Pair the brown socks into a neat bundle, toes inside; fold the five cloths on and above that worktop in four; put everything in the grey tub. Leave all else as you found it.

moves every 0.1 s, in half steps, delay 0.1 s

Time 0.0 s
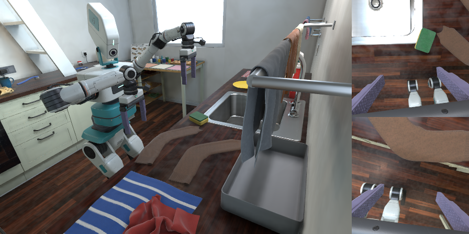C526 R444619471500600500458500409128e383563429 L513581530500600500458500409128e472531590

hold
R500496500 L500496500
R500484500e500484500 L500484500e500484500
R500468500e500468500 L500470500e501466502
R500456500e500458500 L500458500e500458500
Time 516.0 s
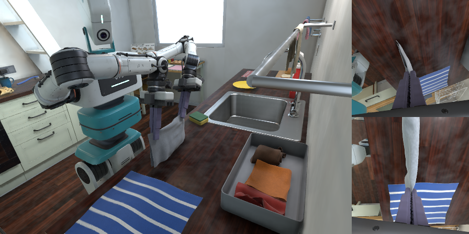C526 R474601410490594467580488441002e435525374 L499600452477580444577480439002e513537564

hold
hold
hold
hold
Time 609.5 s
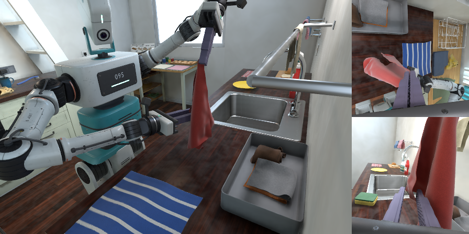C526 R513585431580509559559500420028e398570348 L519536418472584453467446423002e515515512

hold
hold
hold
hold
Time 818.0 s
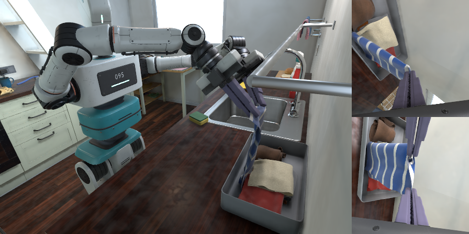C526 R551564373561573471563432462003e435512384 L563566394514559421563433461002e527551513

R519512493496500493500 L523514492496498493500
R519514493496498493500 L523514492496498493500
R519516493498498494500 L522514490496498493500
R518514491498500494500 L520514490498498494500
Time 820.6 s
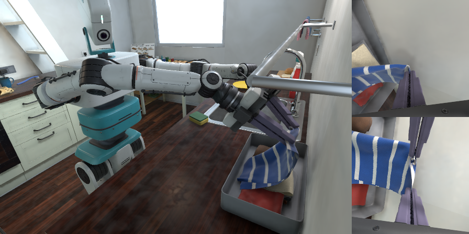C526 R573580363578554468546416472003e446533383 L586582384533546417547416472002e524561503

R519522493496498493500e510536497 L519524493498498492500
R509526495498498494500 L510526497
R501528498 L502526501
R494528508502500501500 L494528508501500502500
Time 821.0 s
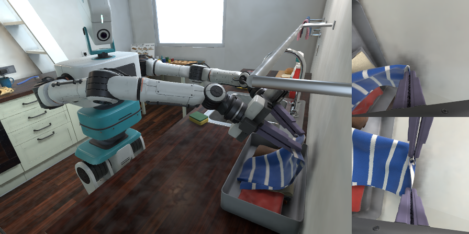C526 R577586362581549468542413474003e448540383 L590587382536543417543414474002e523565500

R487532514504500505500e495512489 L489530513502500506500
R483530513504500507500e492512486 L485528514504502507500
R483528513504500507500 L483528513504502507500
R483526513504500507500 L483528515504500507500
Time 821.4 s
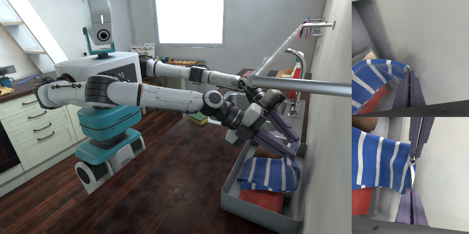C526 R575592364580552469545415473003e447543381 L588592384534545417545415473002e524567503

R481526515504500507500 L481526515504500507500
R480526516504500507500 L480524516504502507500
R479524514504500507500 L480524516504502507500
R479522514504500507500 L480522516504502507500
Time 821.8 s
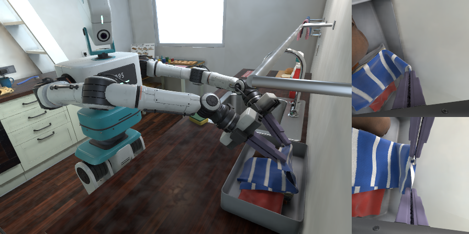C526 R571598367577557471549418470003e446543379 L583599388531549419550419470002e524569507

R481518514504500505500 L481520514504500505500
R485514512504500505500 L484514511502500506500
R488510508 L488510510
R493506504 L493504506501500502500
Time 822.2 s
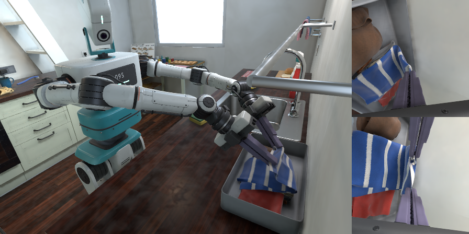C526 R567602370574561473553422468003e445542378 L579603391528552420554422468002e525570511

hold
hold
hold
hold
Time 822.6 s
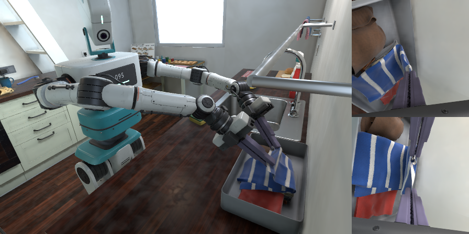C526 R566603371574562473553422468003e444542377 L578604391527553420554423468002e525571512

hold
R497504503501500502500 L498504501502500501500
R493508506503500503500 L495508504
R490514509503500503500 L492514508503500503500
R488518510503500503500 L491518511505498505500
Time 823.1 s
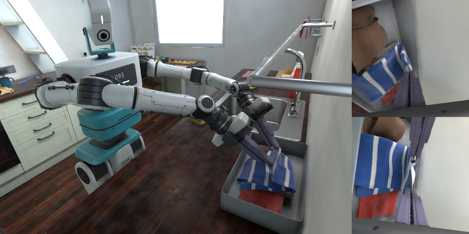C526 R565604371573563473554423467003e444542377 L577605392527554420555424467002e525571512

R486520510503500503500e497512490 L489520511505498505500
R486522510502500506500e495516491 L487520512506498507500
R487524512502500506500 L485524512506498507500
R487522512503500503500 L487524512506498507500
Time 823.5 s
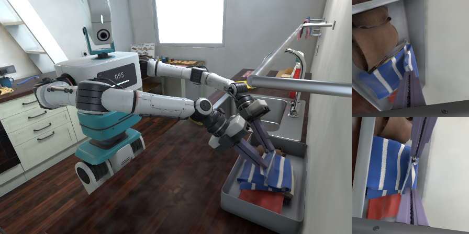C526 R562609374571566475557425465003e443544375 L575609394525559423559428464002e525571514

R485524512504500505500 L487522512508498506500
R485524512504500507500 L487522512507498504500
R487524512504500507500 L489522511507496504500
R487524512504500505500 L489524511508496506500
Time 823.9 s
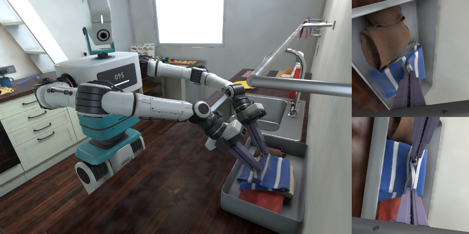C526 R559614377568569476560429464003e443546375 L572614397524563426562432462002e525571515

R488524510504500505500 L488520510508498506500
R489520507504500505500 L488518510505498505500
R492516508504500505500 L491516507505498505500
R493512506 L495512505
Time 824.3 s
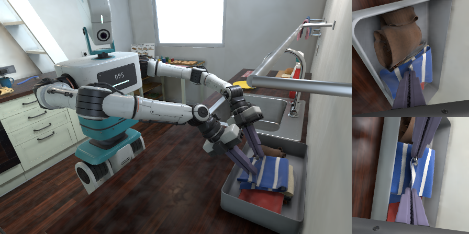C526 R556619379565572478562432462003e443547374 L569619399523568430566436460002e525571516

R497506503501500502500 L497506503
R498502501
hold
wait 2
R500500500502500501500 L500500500502500501500
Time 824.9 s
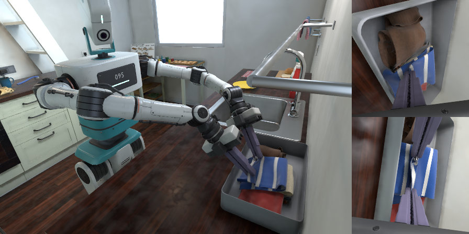C526 R556620379565573478563433461003e443548374 L569620400522569431567437459002e525571516

R498500501504500505500 L500500500503500503500
R498500501505500509500 L500500500504500505500
R498500501507500511500 L500500500504500505500
R498500501508500512500 L500498500504500507500
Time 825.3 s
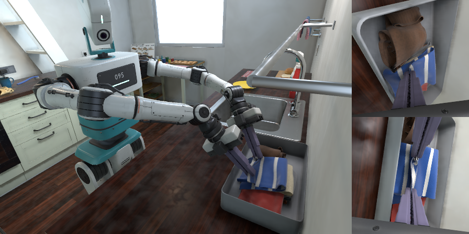C526 R556620379562576480566436460003e444548375 L568620400521570432568440458002e525571515

R500500500508500512500 L498498501504500507500
R500500500508500512500 L498500501504500507500
R499500502507500511500 L501500502504498507500
R496500501505500509500 L501500502504498505500
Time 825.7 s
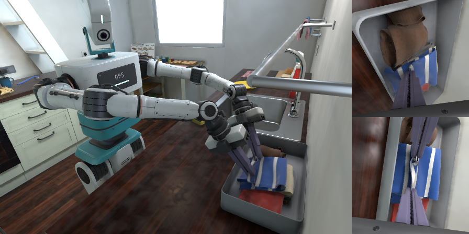C526 R555620380554582485571445457003e446550378 L568620400517573434571445456002e525570512

R499500502504500507513 L500500500503500503513
hold
hold
hold
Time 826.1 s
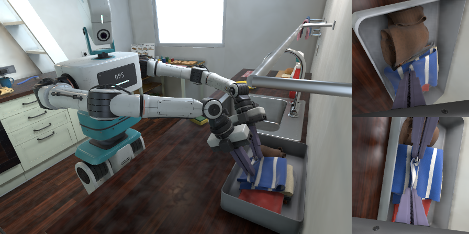C526 R555620380550586487574450455005e448551380 L568620400515575436573448456002e525569511

hold
hold
R500498500 L499500502
R496494499 L500496506
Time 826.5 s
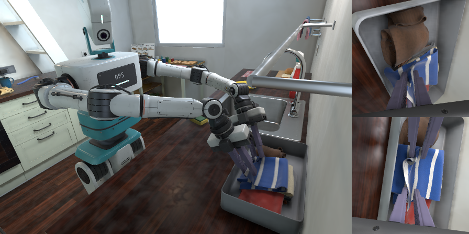C526 R555620380550586487574450455016e448551380 L568620400515575436573448456015e525569511

R492488500 L499492511
R487484504 L496486516
R485480506 L495482520
R483476507 L496478524
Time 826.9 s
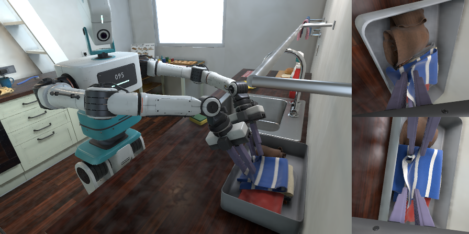C526 R553618380550585487574450455016e446549378 L568618402515575436573448456015e526569513

R481472505500500500503 L494476524500500500503
R481472505 L492474525
R481472505500500500504e484474488 L494474522500500500504
R483472507e485472492 L493474519502500499500
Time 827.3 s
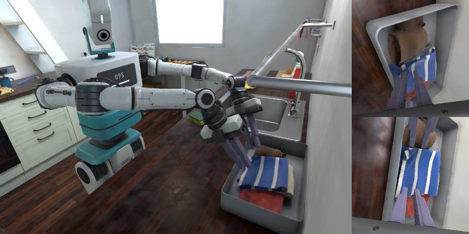C526 R549612381550585487574450455016e443544374 L566613407515575436573447456018e527567520

R484472502502500501506 L492472517
R484470500 L492470515504498501500
R482470501502498499500 L491470513504498501504
R481470499502498499500 L491472513506498500500
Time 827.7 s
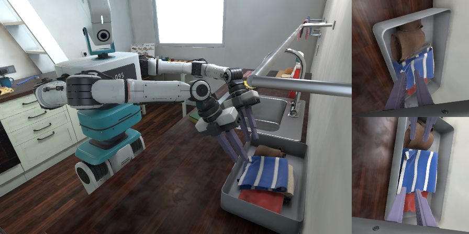C526 R546606382550586488574450455022e439539372 L565607411516576437573448456019e527563523

R483472498504498501504 L491470513
R484470496 L491468513504498501500
R484470494502500499500 L493468512504496501504
R483472492502500499500 L490466509504498499500e502474499
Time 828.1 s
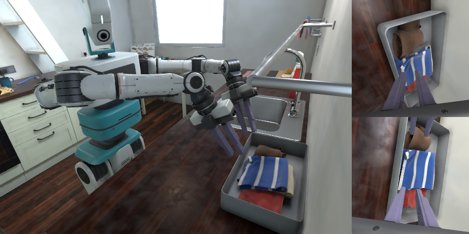C526 R542599382551586490574451455026e435535369 L563600414517578440574450455023e527559525

R483472492502498499504 L492466508506498498500e500474500
R485472492 L494468508e499478498
R487476491 L493472504504498501500
R490482492502500499500 L495478504
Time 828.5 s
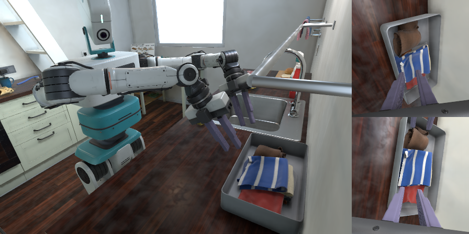C526 R538593380551585492574451455030e431532366 L561593416518580443574451455027e527554525

R492486494 L497484503502500499503
R497492497 L499490502
hold
L500500500
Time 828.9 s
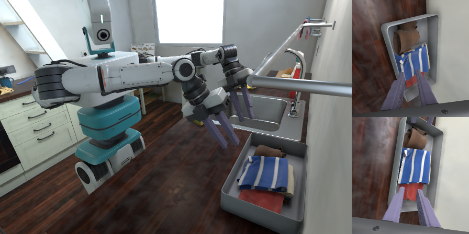C526 R536589379552585492574451454030e429531365 L560589417518581445575452454027e527552524

hold
hold
hold
R487498499501500502506 L494498508500500500505
R475494499501500502517 L488494518502498501516
